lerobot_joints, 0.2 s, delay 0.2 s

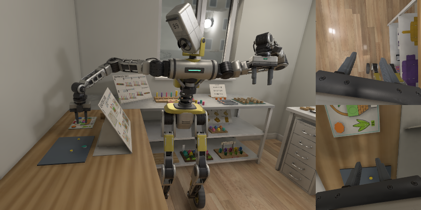R joints 84 114 -111 81 -86 66 -48, 133 -674 83, -6 -3 -100, -23 97 -1, 36. L joints 133 74 -97 129 -73 95 -134, 346 269 383, 34 -6 -94, -17 -99 0, 60. Torso joints 416. Base. Camera 1126 -290 495, -95 7 -29, 7 100 4
{"right_j1.pos": 84.4, "right_j2.pos": 114.5, "right_j3.pos": -111.1, "right_j4.pos": 80.9, "right_j5.pos": -86.4, "right_j6.pos": 66.3, "right_j7.pos": -47.8, "right_grip.pos": 33, "left_j1.pos": 133.1, "left_j2.pos": 74.4, "left_j3.pos": -96.9, "left_j4.pos": 128.9, "left_j5.pos": -73.2, "left_j6.pos": 95.4, "left_j7.pos": -133.9, "left_grip.pos": 54, "t1.pos": 416.0, "forward.pos": 0.0, "left.pos": 0.0, "turn_left.pos": 0.0}

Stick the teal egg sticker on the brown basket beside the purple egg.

{"right_j1.pos": 82.7, "right_j2.pos": 104.2, "right_j3.pos": -109.1, "right_j4.pos": 82.3, "right_j5.pos": -85.7, "right_j6.pos": 65.4, "right_j7.pos": -39.8, "right_grip.pos": 33, "left_j1.pos": 133.2, "left_j2.pos": 74.4, "left_j3.pos": -96.9, "left_j4.pos": 128.9, "left_j5.pos": -73.2, "left_j6.pos": 95.4, "left_j7.pos": -133.9, "left_grip.pos": 54, "t1.pos": 416.1, "forward.pos": 0.0, "left.pos": 0.0, "turn_left.pos": 0.0}
